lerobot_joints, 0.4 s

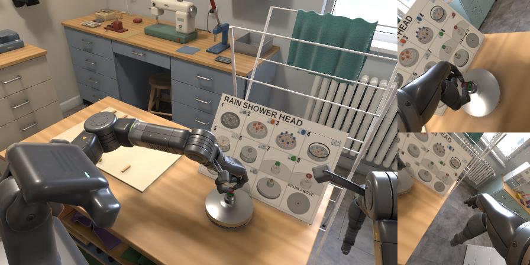R joints 109 49 -58 88 -101 96 -158, 557 -278 254, 0 0 -100, 97 24 0, 96, tips 15 -12 123, 21 106 124, 4 106 125, -13 107 122, -28 104 102. L joints 105 30 -85 97 68 -74 51, 573 48 87, 0 0 -100, -94 33 0, 6, tips 18 -31 107, 18 -61 108, 6 -44 65, -10 -42 58, -22 -41 52. Torso joints 192. Base. Camera 61 -323 748, 57 58 -58, 73 -68 3
{"right_j1.pos": 108.7, "right_j2.pos": 48.9, "right_j3.pos": -57.6, "right_j4.pos": 87.8, "right_j5.pos": -100.7, "right_j6.pos": 96.5, "right_j7.pos": -157.6, "right_grip.pos": 100, "right_thumb_x.pos": 14.9, "right_thumb_y.pos": -12.0, "right_thumb_z.pos": 123.1, "right_index_x.pos": 21.1, "right_index_y.pos": 105.6, "right_index_z.pos": 124.2, "right_middle_x.pos": 4.0, "right_middle_y.pos": 106.3, "right_middle_z.pos": 125.3, "right_ring_x.pos": -12.5, "right_ring_y.pos": 106.7, "right_ring_z.pos": 121.6, "right_little_x.pos": -28.1, "right_little_y.pos": 104.4, "right_little_z.pos": 102.2, "left_j1.pos": 105.1, "left_j2.pos": 29.5, "left_j3.pos": -84.6, "left_j4.pos": 96.8, "left_j5.pos": 68.2, "left_j6.pos": -73.5, "left_j7.pos": 51.0, "left_grip.pos": 7, "left_thumb_x.pos": 17.9, "left_thumb_y.pos": -31.4, "left_thumb_z.pos": 106.7, "left_index_x.pos": 18.2, "left_index_y.pos": -60.7, "left_index_z.pos": 107.8, "left_middle_x.pos": 6.3, "left_middle_y.pos": -44.5, "left_middle_z.pos": 64.5, "left_ring_x.pos": -9.8, "left_ring_y.pos": -41.6, "left_ring_z.pos": 57.7, "left_little_x.pos": -21.8, "left_little_y.pos": -41.1, "left_little_z.pos": 52.0, "t1.pos": 191.9, "forward.pos": 0.0, "left.pos": 0.0, "turn_left.pos": 0.0}

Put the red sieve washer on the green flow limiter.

{"right_j1.pos": 108.7, "right_j2.pos": 48.9, "right_j3.pos": -57.6, "right_j4.pos": 87.8, "right_j5.pos": -100.7, "right_j6.pos": 96.5, "right_j7.pos": -157.6, "right_grip.pos": 100, "right_thumb_x.pos": 14.9, "right_thumb_y.pos": -12.0, "right_thumb_z.pos": 123.1, "right_index_x.pos": 21.1, "right_index_y.pos": 105.6, "right_index_z.pos": 124.3, "right_middle_x.pos": 3.9, "right_middle_y.pos": 106.3, "right_middle_z.pos": 125.3, "right_ring_x.pos": -12.6, "right_ring_y.pos": 106.7, "right_ring_z.pos": 121.6, "right_little_x.pos": -28.2, "right_little_y.pos": 104.3, "right_little_z.pos": 102.2, "left_j1.pos": 103.9, "left_j2.pos": 29.8, "left_j3.pos": -84.7, "left_j4.pos": 97.2, "left_j5.pos": 67.4, "left_j6.pos": -72.2, "left_j7.pos": 50.5, "left_grip.pos": 0, "left_thumb_x.pos": 17.5, "left_thumb_y.pos": -33.8, "left_thumb_z.pos": 104.2, "left_index_x.pos": 18.2, "left_index_y.pos": -56.0, "left_index_z.pos": 105.8, "left_middle_x.pos": 6.3, "left_middle_y.pos": -44.6, "left_middle_z.pos": 64.5, "left_ring_x.pos": -9.8, "left_ring_y.pos": -41.7, "left_ring_z.pos": 57.6, "left_little_x.pos": -21.2, "left_little_y.pos": -40.2, "left_little_z.pos": 52.6, "t1.pos": 192.0, "forward.pos": -0.1, "left.pos": -0.1, "turn_left.pos": 0.0}
